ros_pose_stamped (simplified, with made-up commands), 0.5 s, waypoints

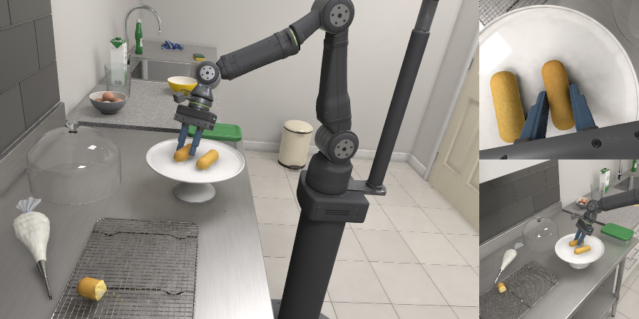R 520 169 128, 21 42 -88, 89 -45 0, 30. Camera 485 1191 613, -11 -89 -44, -99 6 11
pose: {position: {x: 0.5201, y: 0.1686, z: 0.1276}, orientation: {x: -0.826, y: -0.508, z: -0.207, w: 0.129}}
gripper: {position: 0.0302}

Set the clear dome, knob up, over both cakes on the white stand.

pose: {position: {x: 0.5210, y: 0.1691, z: 0.1308}, orientation: {x: -0.826, y: -0.508, z: -0.207, w: 0.128}}
gripper: {position: 0.0532}
